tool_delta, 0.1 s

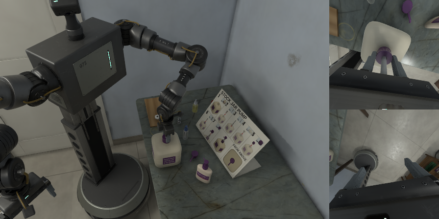R -388 724 299, 0 100 0, -56 0 -83, 110. L 10 1008 801, 0 100 0, 31 0 -95, 43. Base. Camera 1189, 0 71 71, 100 0 0

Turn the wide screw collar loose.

L500500499500500438489 B500500500
